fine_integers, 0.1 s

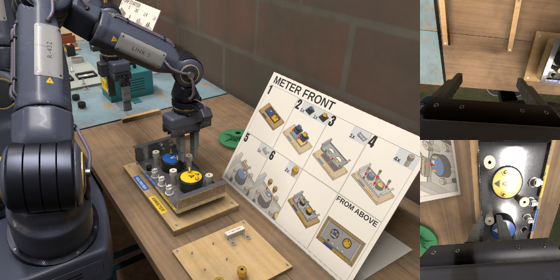R 411 -23 79, -1 0 -100, -100 -9 1, 25. L 335 238 151, 1 0 -100, 1 -100 0, 110. Base. Camera 15 -777 595, 45 74 -49, 85 -52 0
41067,-2268,7920,23147,-21210,-85,2479,33535,23822,15106,-31409,-142,-80,10997,0,0,0

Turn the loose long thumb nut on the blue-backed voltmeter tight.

41043,-2316,7966,27634,-14866,-47,2479,33531,23800,15119,-31396,-141,-89,10997,-1,-7,0
